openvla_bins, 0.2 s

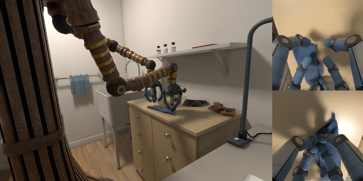R 256 126 971, 7 98 19, -96 1 27, 3, tips 0 -11 181, 14 1 181, 0 12 181, -10 -1 181. L 153 75 1125, 13 98 13, 26 -17 95, 48, tips 0 34 179, 34 0 179, 0 -34 179, -34 0 179. Base. Camera 494, -7 -98 -18

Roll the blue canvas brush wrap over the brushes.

128 128 128 128 128 128 0 128 113 133 144 128 135 127 146 135 110 128 135 128 128 128 128 128 128 62 128 128 128 128 128 128 128 128 128 128 128 128 128 128 128
